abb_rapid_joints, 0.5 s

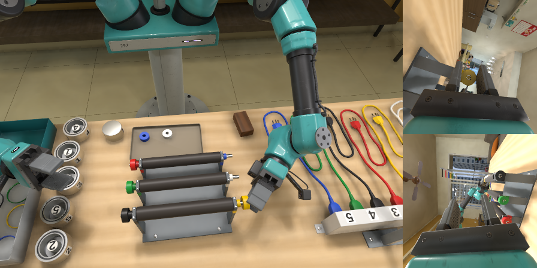R joints 16 61 54 83 76 134, 822 -244 211, 43 90 11, 26 0 -97, 44. L joints 9 68 49 88 42 153, 913 179 129, 74 -65 -15, 19 0 98, 31. Camera 1096 18 714, -56 9 -83, 14 99 2
T_ROB_R: MoveAbsJ [15.9,61.3,54.0,83.5,76.1,134.3], vmax, fine, tool0;
T_ROB_R: g_MoveTo 43.9;
T_ROB_L: MoveAbsJ [9.0,68.3,49.5,88.3,42.3,152.8], vmax, fine, tool0;
T_ROB_L: g_MoveTo 30.9;

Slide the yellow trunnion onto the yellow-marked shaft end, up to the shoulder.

T_ROB_L: MoveAbsJ [8.5,68.4,49.9,89.1,41.9,152.2], vmax, fine, tool0;
T_ROB_L: g_MoveTo 0.3;
